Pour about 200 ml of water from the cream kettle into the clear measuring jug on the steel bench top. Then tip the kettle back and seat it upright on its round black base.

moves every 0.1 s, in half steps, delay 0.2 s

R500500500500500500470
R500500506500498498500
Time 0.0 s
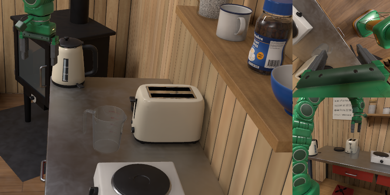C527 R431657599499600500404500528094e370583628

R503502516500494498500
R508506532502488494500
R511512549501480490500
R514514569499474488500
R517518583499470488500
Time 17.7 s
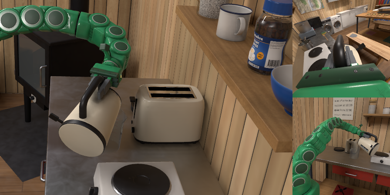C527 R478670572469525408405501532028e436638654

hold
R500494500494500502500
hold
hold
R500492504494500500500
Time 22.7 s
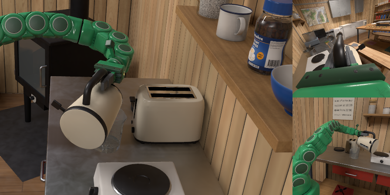C527 R480665579468505405405501532028e438647659

hold
hold
hold
hold
hold
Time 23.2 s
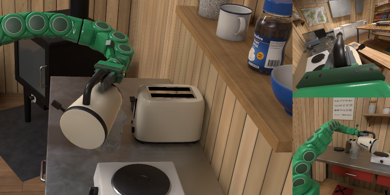C527 R480665579468505405405501532028e438647659

hold
hold
hold
hold
hold
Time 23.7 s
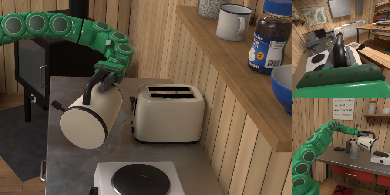C527 R480665579468505405405501532028e438647659

hold
hold
hold
hold
hold
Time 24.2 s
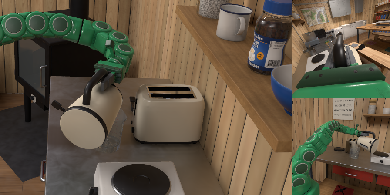C527 R480665579468505405405501532028e438647659

hold
hold
R500494502492500502500
R502492504
R502492504492500502500
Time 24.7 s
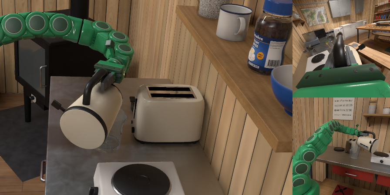C527 R480665579468505405405501532028e438647659

R500492504
hold
hold
hold
hold
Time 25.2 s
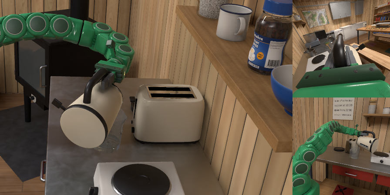C527 R480665580468503405405501532028e438648660

hold
hold
hold
R500494502494500502500
R500492504492500502500
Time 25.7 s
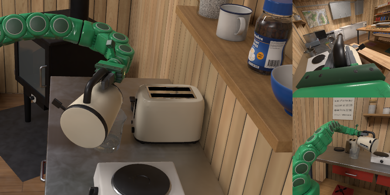C527 R480664580468503405405501532028e438648660

hold
hold
hold
hold
hold
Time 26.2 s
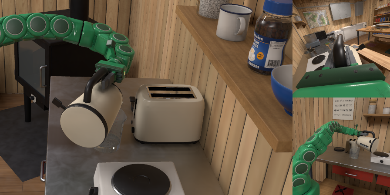C527 R481664580468501405405501532028e439648660

hold
hold
hold
hold
hold
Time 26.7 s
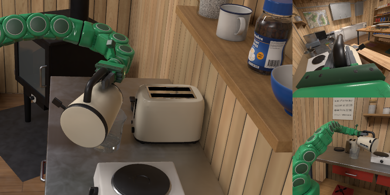C527 R481664580468501405405501532028e439648660

hold
hold
hold
hold
hold
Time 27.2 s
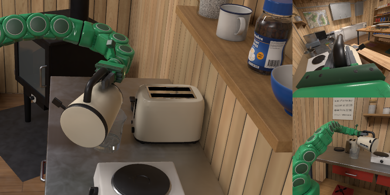C527 R481664580468501405405501532028e439648660

hold
hold
hold
hold
hold
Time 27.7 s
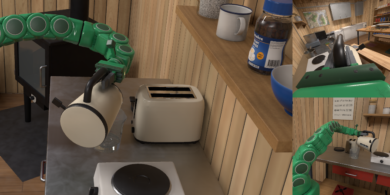C527 R481664580468501405405501532028e439648660

hold
hold
hold
R498496498
R498498494500502500500
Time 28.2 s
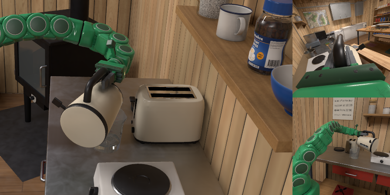C527 R481664580468501405405501532028e439648660

R495502486506502498500
R493506480508500498500
R491508474512500497500
R490508472516500495500
R490508468520498493500
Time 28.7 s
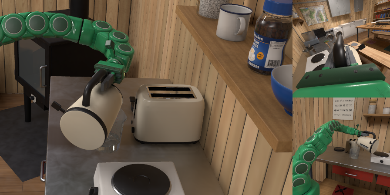C527 R480666578468508406405501532028e438646658

R486506465522500493500
R486500465522500493500
R486496463522500493500
R486494463522500493500
R486494465522500493500
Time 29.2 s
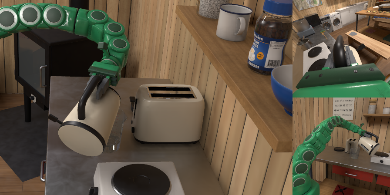C527 R477669569470532410405501532028e435634650

R488492467524500493500
R488494467524500493500
R490496468524500493500
R490498472524500491500
R493500478528500490500
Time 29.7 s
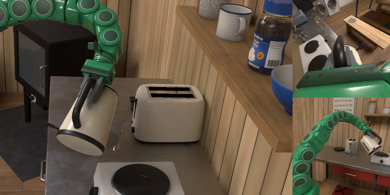C527 R473669559473556421405501533028e429622637

R495502484528500490500
R498504492530500490500
R498508496529500488500
R498508498531500488500
R498508498533500488500
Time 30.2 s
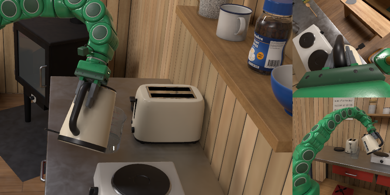C527 R471671554479577440406500533028e425615623

R500510496533500488500
R498516492534500490500
R493520486534500490500
R493524484533500488500
R493528484535500486500
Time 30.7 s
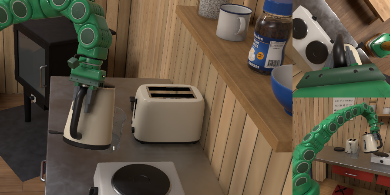C527 R471676553489594467406500533028e420614609

R493530484537500488500
R493528486537502488500e485538417
R496522492535502488500e482534421
R496510502529502488500e478524437
R497494516522502491500e478506459
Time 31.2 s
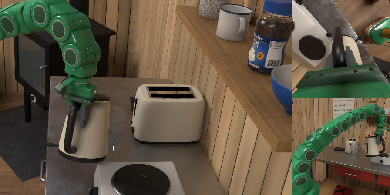C527 R469685549499600497406500533028e416621591

R494470528516504493500e471486476
R492454538512506495500
R491436551508508496500
R492424565506508498500
R492422569506510498500
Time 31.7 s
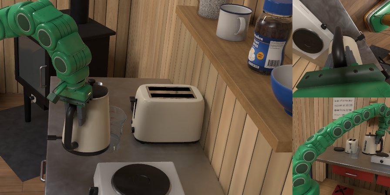C527 R468683553507599515407501537028e410619583

R492430573504512496500
R488440581504512498500
R485452589504510498500
R485468591504510498500
R485476597504512500500
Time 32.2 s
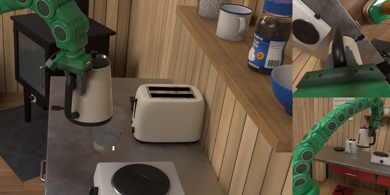C527 R466666572509598515411501546028e402604596

R488486601506512500500
R488492601506514498500
R490496603506514498500
R492494603506512500500
R496496602506512500500
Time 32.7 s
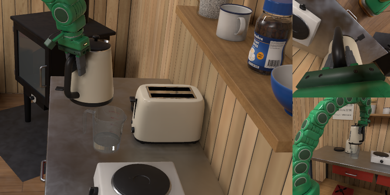C527 R462663598512598514418502557028e392593614

R500496602504514498500
R504498604504514498500
R510496604504514498500
R516498601506514500500
R524498599504514498500
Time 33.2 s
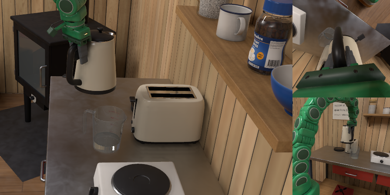C527 R462664626514598512426503568028e387589634

R531498594504514498500
R539500594504516496500
R549502587504516496500
R557500583504514496500
R564504577504512496500
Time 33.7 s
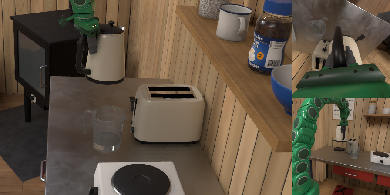C527 R469666652515598510437502578028e392590652

R568514568504512496500
R569526560504512496500
R571534554504512496500
R569546546504510496500
R570556536502508496500
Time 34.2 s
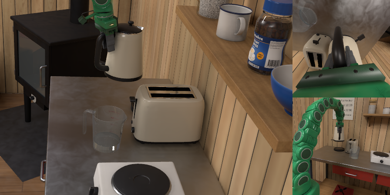C527 R486671671517598508448502585028e407599663

R568562530502508496500
R568566528502508498500
R563560525504506496500
R557558519504506496500
R547542513
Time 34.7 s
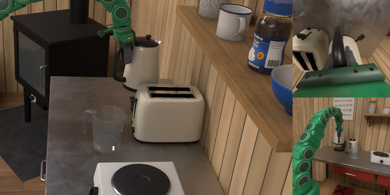C527 R504687682517598506456502590028e425615668

R539534510502504496500
R528520504
R518510503
R510502501
hold
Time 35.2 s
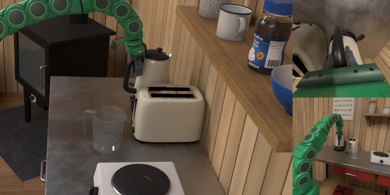C527 R515700686518598505460502592028e437628669

hold
R500490500504500494500
R500492500506500492500
hold
R498494498
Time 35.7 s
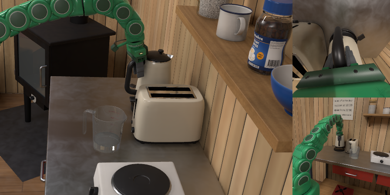C527 R516702686518598506460502591028e438629669

hold
R500494500504500496500
R500496500
R500500500
R498510502
